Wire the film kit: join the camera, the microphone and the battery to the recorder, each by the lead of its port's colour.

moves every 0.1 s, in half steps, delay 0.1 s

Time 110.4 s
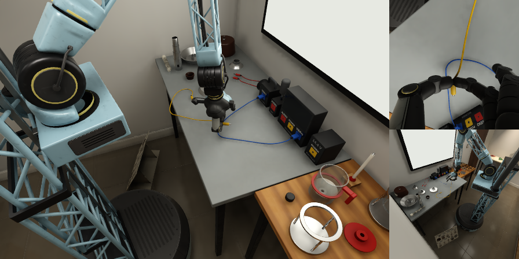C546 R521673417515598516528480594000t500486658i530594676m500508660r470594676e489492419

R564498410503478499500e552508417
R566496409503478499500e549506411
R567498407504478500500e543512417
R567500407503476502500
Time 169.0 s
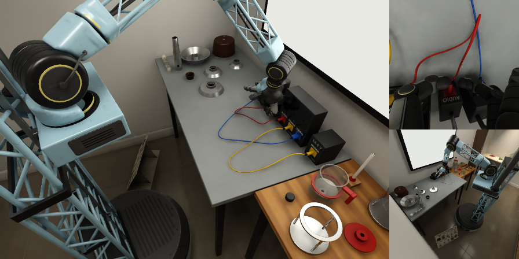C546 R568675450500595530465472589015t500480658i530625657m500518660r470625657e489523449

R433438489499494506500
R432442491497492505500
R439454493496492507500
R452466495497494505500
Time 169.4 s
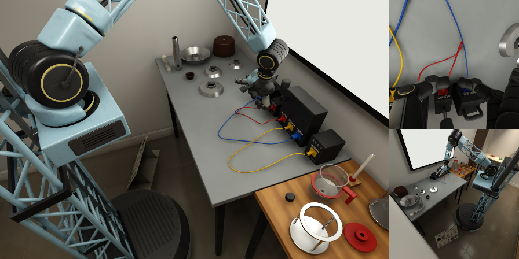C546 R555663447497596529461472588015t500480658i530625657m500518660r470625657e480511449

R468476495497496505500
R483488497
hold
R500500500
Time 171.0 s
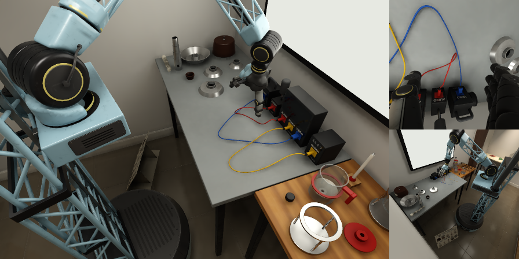C546 R549659447493596527460472587152t500409677i530591678m500589678r470590678e477508449

R451498520503490502500t500506499i500492500m500492500r500493500
R424496532503486502500t500509500i500490500m500490500r500490500
R405496537503482502500t500510500i500490500m500490500r500490500
R397494542503480502500t500510500i500490500m500489500r500489500
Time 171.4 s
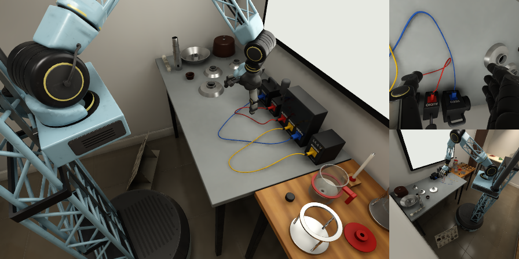C546 R538658451490595529455470584139t500416676i530580678m500579678r470581678e471503450

R393494542502480504500t500508500i500490500m500489500r500489500
R394492543502482504500t500506500i500489500m500489500r500489500
R392494544504480505500t500506500i500489500m500489500r500489500
R393494545503480506500t500507500i500489500m500489500r500489500
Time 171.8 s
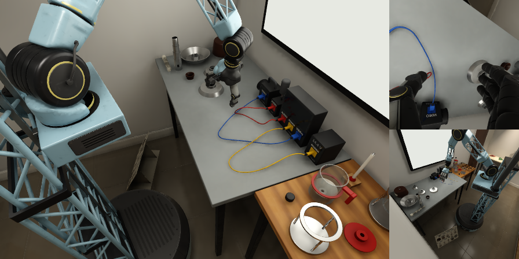C546 R516657460485594529444468576117t500426677i530568678m500566678r470567678e460496452

R394494543503480506500t500508499i500489500m500489500r500489500
R393494545503480506500t500508499i500488500m500488500r500489500e445478512
R393494542504480505500t500509499i500488500m500488500r500489500
R393494545502480504500t500509500i500488500m500488500r500488500
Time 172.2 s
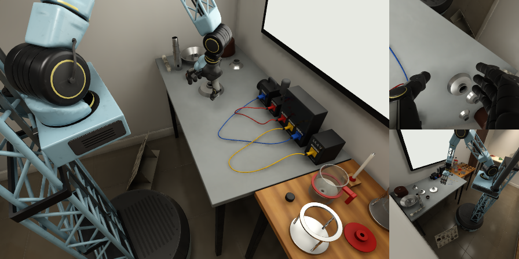C546 R494656469478593529435464567095t500434676i530554678m500552678r470554678e449491454

R394494543502480504500t500510500i500489500m500488500r500488500
R394494543501480505500t500511500i500489500m500488500r500488500
R394494543503482506500t500511500i500490500m500495500r500495500
R394494543503482506500t500510500i500495500m500495500r500495500
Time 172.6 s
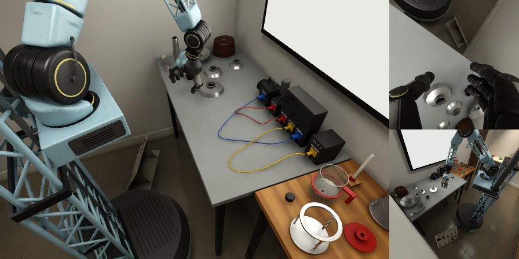C546 R473655478472592527428461557070t500445676i530541678m500539678r470541678e438487455

R393496542503480506500t500511500i500496500r500496500
R391496541501480505500t500511500
R392498539501480505500t500502500m500498500e446494510
R393498538501480505500t500513497i500492498m500493498r500491498e446496510
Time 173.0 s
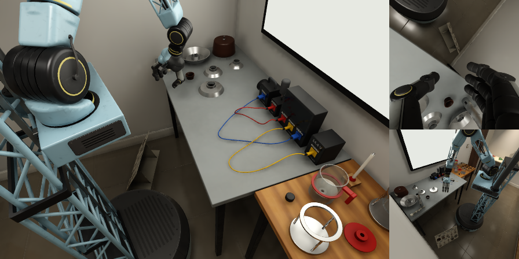C546 R448654487464590523421457545055t500457676i530536678m500535678r470536678e428485456

R392500535501480505500t500502500i500499500m500500499r500499500e448498510
R392500535501480505500t500505500i500501500m500501500e451498509
R390500534503480506500e453500510
R389500536503480506500m500502501r500502500
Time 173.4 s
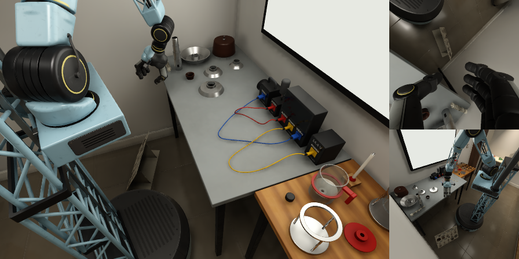C546 R428654494459589519418455535050t500461675i530534678m500534677r470534678e417485458

R391502534501480505500
R390502534501482505500
R390502534501482505500
R392504535501480505500
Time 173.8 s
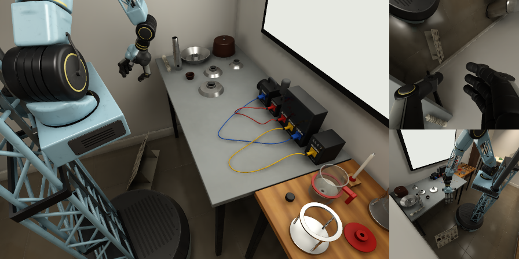C546 R406654501454587514416452523049t500462676i530535678m500535678r470536678e407486460

R392508535500480504500
R396524532500482504500
R404544530501484505500
R424572523501486505500
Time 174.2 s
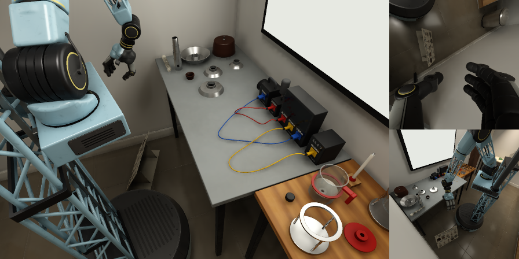C546 R384658507450586507415449512049t500463676i530535678m500535678r470536678e398492464

R447592520500490504500
R471606511e495594562
R488612505e503596559
R499610502e510596554
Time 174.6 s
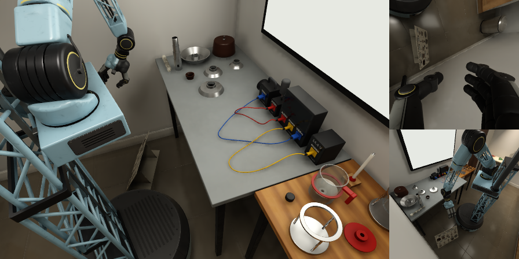C546 R374677511447585503415447506049t500463676i530535678m500535678r470536678e396510476

R503604502e513590546
R503586499
R501566498
R503536499
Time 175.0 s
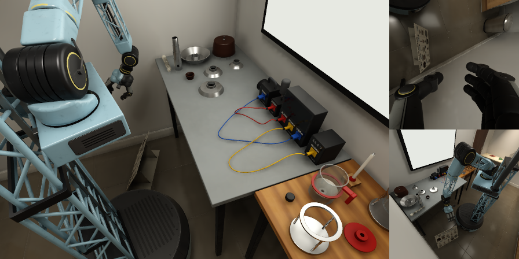C546 R373696511447585504415447506049t500463676i530535678m500535678r470536678e398526484

R503514499
hold
hold
hold
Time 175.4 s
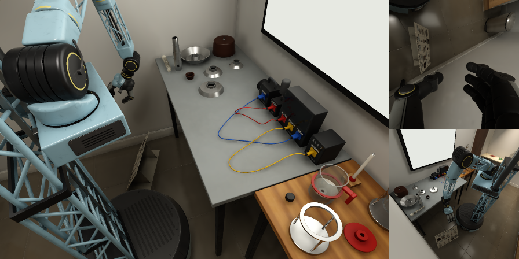C546 R374700511447585504415447506049t500463676i530535678m500535678r470536678e398527485

hold
hold
R500504500
R500512500e500514500
R500524500e500524500
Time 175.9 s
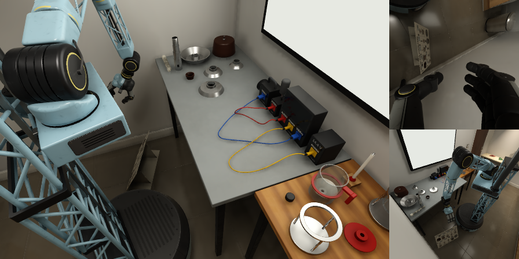C546 R374702511447585504415447506049t500463676i530535678m500535678r470536678e398528485

R501532498e501534498
R500540500e500542500
R500550500e501552503
R500556500e501556505
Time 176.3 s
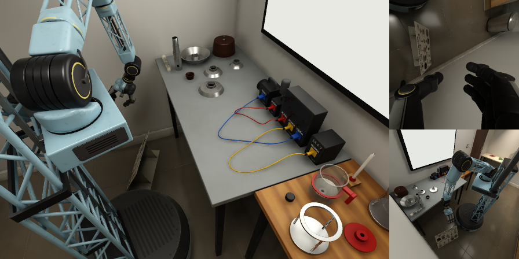C546 R374709511447585504415447506049t500463676i530535678m500535678r470536678e398536485

R501548498e502548504
R501538498e502540501
R500534500e501536498
R500540500e500542500
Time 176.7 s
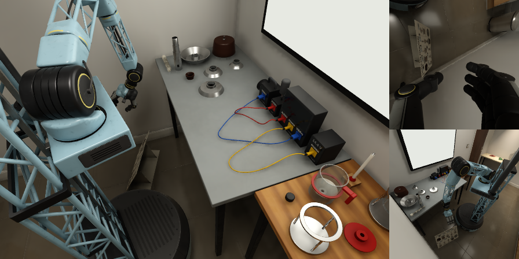C546 R374718511447585504415447506049t500463676i530535678m500535678r470536678e399545485

R500542500e500542500
R500540500e500540500
R500538500e500540500
R500538500e500540500
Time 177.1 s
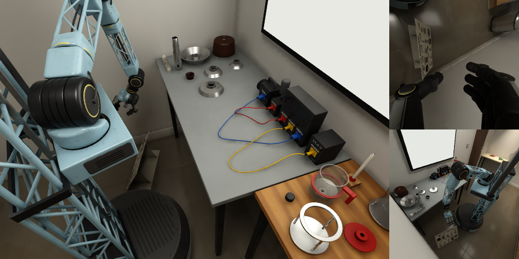C546 R374726511447585504415447506049t500463676i530535678m500535678r470536678e399554485

R501538498e500540500
R501540498e500540500
R500538500e500540500
R500538500e500540500
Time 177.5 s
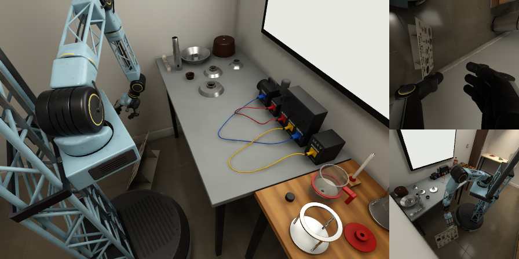C546 R374735511447585504415447506049t500463676i530535678m500535678r470536678e399562486

R500538500e500538500
R500536500e500538500
R500538500e500540500
R500540500e500540500
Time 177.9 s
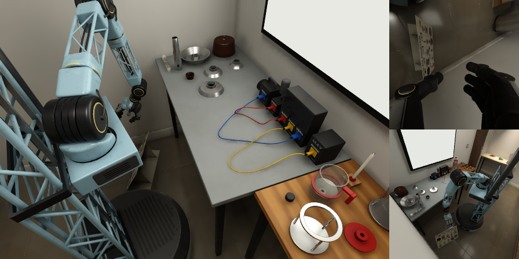C546 R374743511447585504415447506049t500463676i530535678m500535678r470536678e399569485

R501540498e500540500
R500538500e500540500
R500538500e500538500
R500536500e500538500
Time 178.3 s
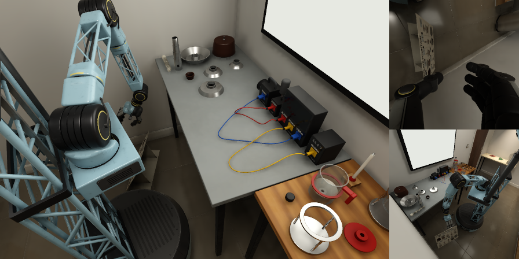C546 R374750511447585504415447506049t500463676i530535678m500535678r470536678e399578486

R500536500e500536500
R501532498e499534497
R500524500e499526495
R500512500e500514496
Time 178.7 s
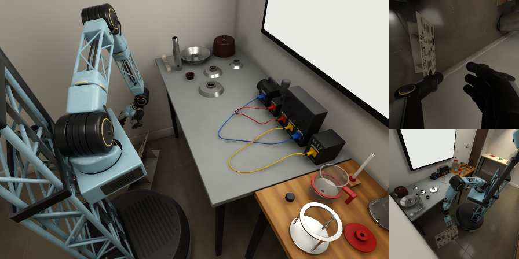C546 R374757511447585504415447506049t500463676i530535678m500535678r470536678e399584485

R500502500e498504499
hold
hold
hold
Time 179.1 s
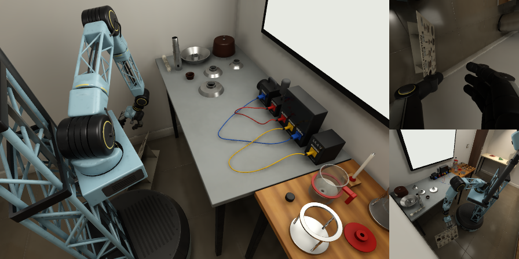C546 R374757511447585504415447506049t500463676i530535678m500535678r470536678e398585485

hold
R500502500
R500510500e500510500
R500524500e500526500
R501540498e502542501
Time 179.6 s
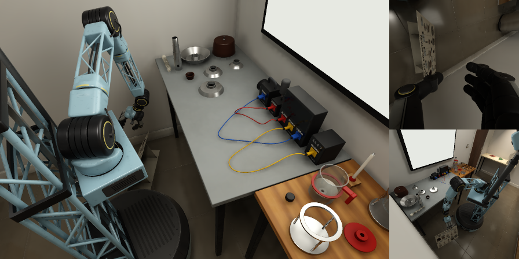C546 R374760511447585504415447506049t500463676i530535678m500535678r470536678e398587485

R500552500e502552504
R500550500e502550504
R500544500e502544501
R500542500e500544500
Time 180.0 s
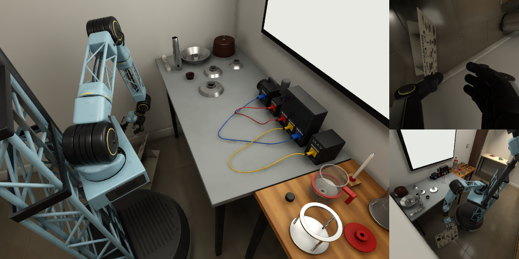C546 R374769511447585504415447506049t500463676i530535678m500535678r470536678e399597485

R500542500e500544500
R500542500e500542500
R500540500e500540500
R501540498e500540500
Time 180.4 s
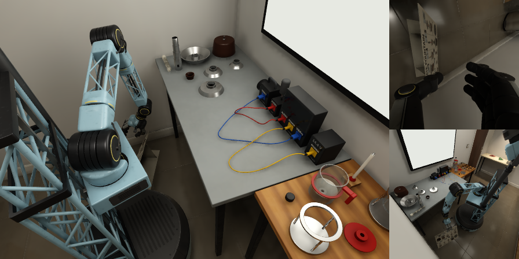C546 R374778511447585504415447506049t500463676i530535678m500535678r470536678e399605485

R500532500e499532497
Re499520495
R500504500
hold
